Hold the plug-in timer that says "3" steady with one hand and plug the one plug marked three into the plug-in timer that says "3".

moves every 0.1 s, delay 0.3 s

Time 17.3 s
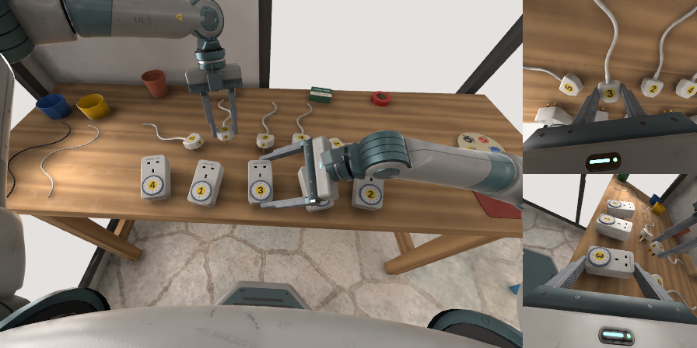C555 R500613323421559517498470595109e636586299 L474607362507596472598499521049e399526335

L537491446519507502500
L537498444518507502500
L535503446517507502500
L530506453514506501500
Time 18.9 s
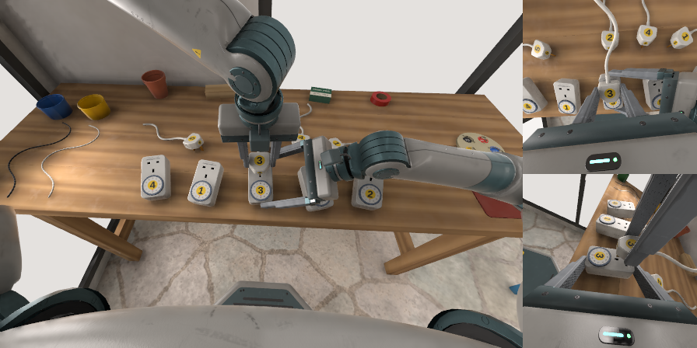C555 R500613323421559517498470595109e636586300 L499598327500598521600500503049e424497331

L500506501
hold
L499502500
hold
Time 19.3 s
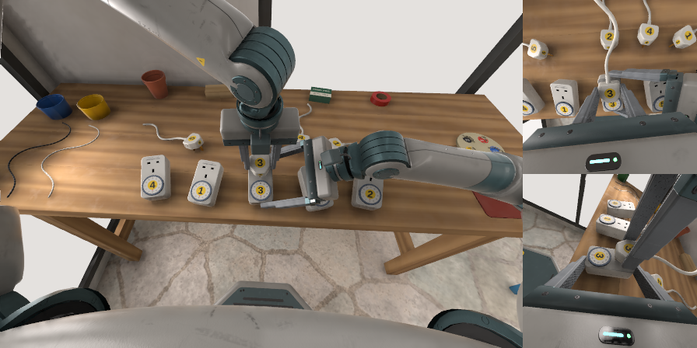C555 R500613323421559517498470595109e636586300 L499601328500598521600500503049e425499332

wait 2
L499504500
L499508502
L499512503
L499514503
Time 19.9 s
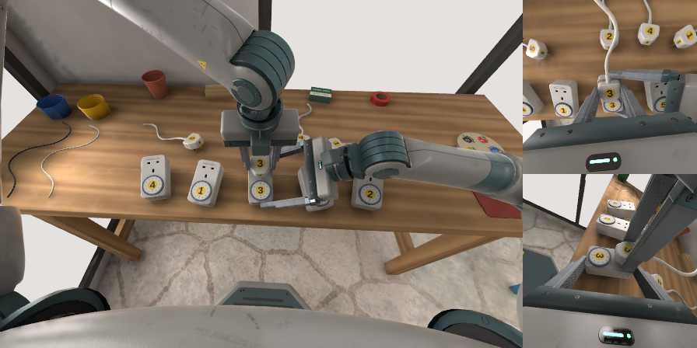C555 R500613323421559517498470595109e636586300 L499602328500598521600500503049e425500333

L499516504
L499517504
L499516503
L499512502499500500500
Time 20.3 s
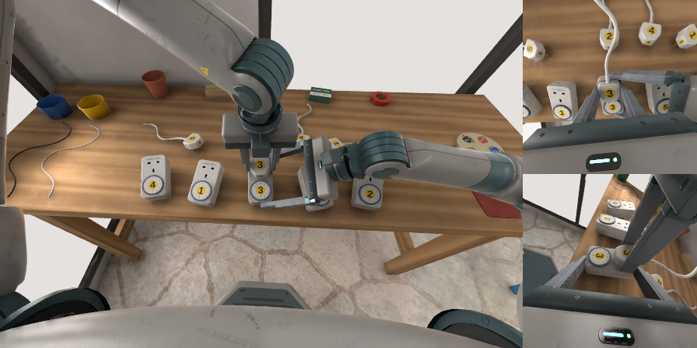C555 R500613323421559517498470595109e636586300 L499605329500598521600500503049e425502334

L499505500
L499499499e499498499
L499498498
hold
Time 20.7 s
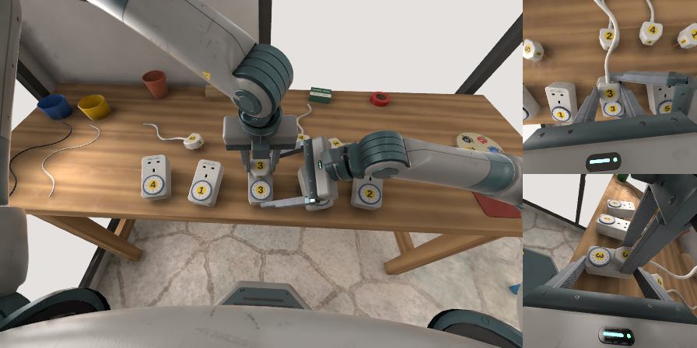C555 R500613324421559517498470595109e636586300 L499606330499598521600500502049e425504335

hold
hold
R499499499501500500519 L499498498500500500523
hold
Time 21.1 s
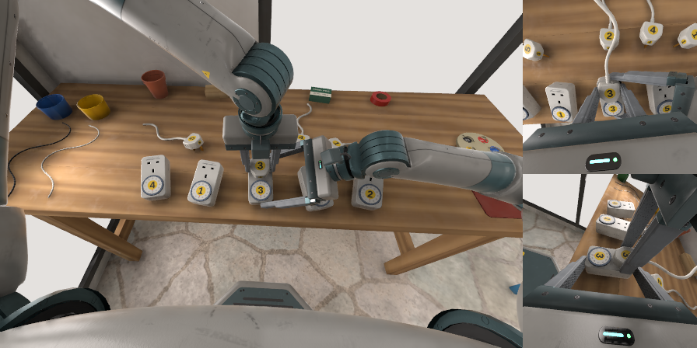C555 R500613323421559516498470595109e636586299 L499606329499598521600500503049e426502334

hold
hold
hold
hold
R501499499 L499498499
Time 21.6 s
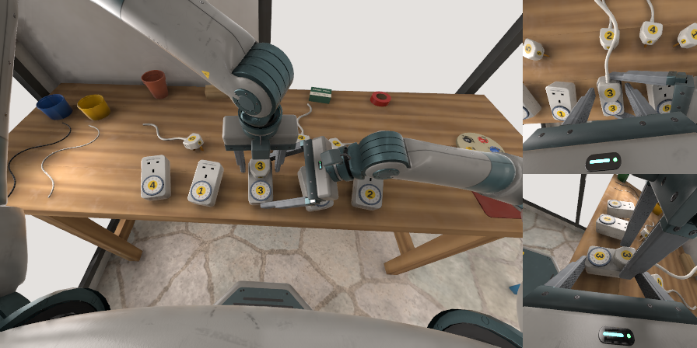C555 R500613323421559517498470595109e636586299 L499606329499598521600500503072e426502334

R506495498 L499491498
R515488496 L498481497
R528478493500498499500 L495464498
R538470490500495498500 L492451499
R539469490500494498500 L490448502e475475479
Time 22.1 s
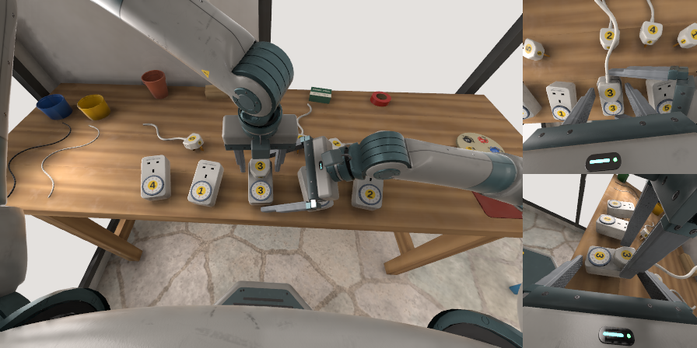C555 R501612323421559517498470595128e637585299 L499605329499598521600500503072e425502334

R533473491500495499500 L489456503e477480481
R520482494 L491471503e484488488
R509491497500498500500 Le492495494
hold
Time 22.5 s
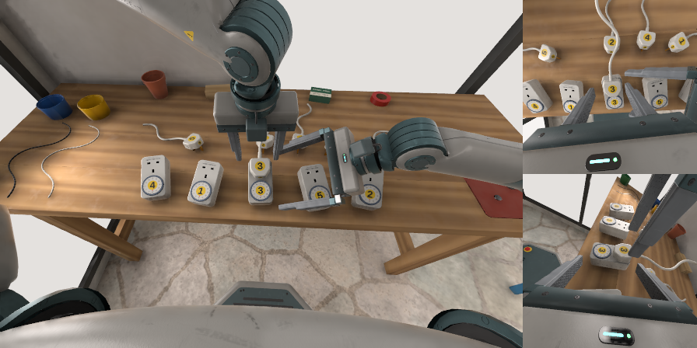C555 R512605321421560514494469595128e646575292 L497592329499598521600500503072e419495329

hold
hold
hold
hold
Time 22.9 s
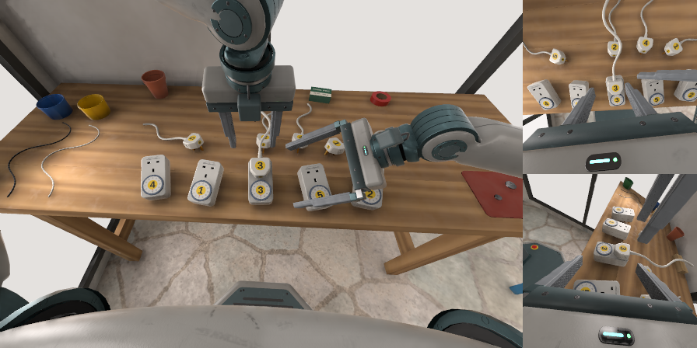C555 R517600320421560512491469595128e651570287 L495584330499598521600500503072e415491325

hold
R499499499
hold
hold
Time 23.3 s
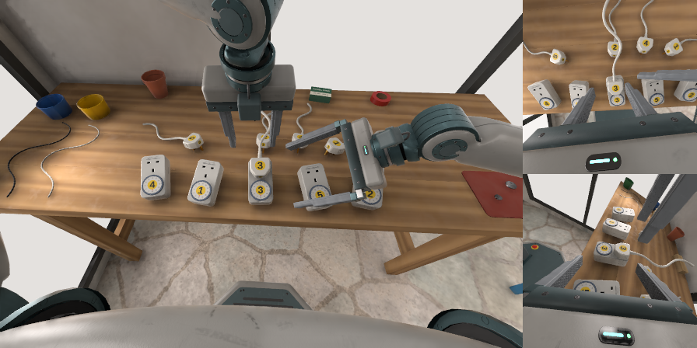C555 R517600320421560512491469595128e651570287 L495584330499598521600500503072e416491325

hold
hold
hold
hold
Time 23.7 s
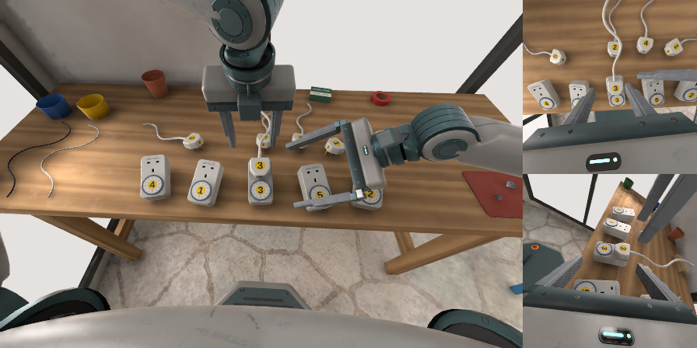C555 R517600320421560512491470595128e651570287 L495584330499598521600500503072e416491325

done
